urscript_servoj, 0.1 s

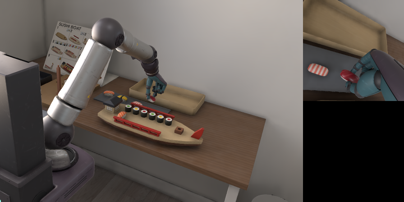R joints 22 32 22 85 -25 42 28, 621 -62 92, -19 7 -98, 93 -31 -21, 9, tips 15 31 125, 15 65 126, 7 44 69, -10 41 61, -21 40 55. Torso joints 505. Base. Camera -534 -589 721, 81 37 -46, 46 -88 10
servoj([0.3798, 0.5593, 0.3788, 1.4893, -0.4372, 0.7311, 0.4962])
rq_move(232)
set_thumb([0.015, 0.031, 0.125])
set_index([0.015, 0.065, 0.126])
set_middle([0.007, 0.044, 0.069])
set_ring([-0.010, 0.041, 0.061])
set_little([-0.021, 0.040, 0.055])
set_torso([0.505])
set_base([0.000, 0.000, 0.0000])

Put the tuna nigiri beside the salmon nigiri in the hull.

servoj([0.2991, 0.4570, 0.2795, 1.5873, -0.4619, 0.7636, 0.7595])
rq_move(255)
set_thumb([0.015, 0.035, 0.124])
set_index([0.016, 0.060, 0.125])
set_base([0.000, 0.000, -0.0001])
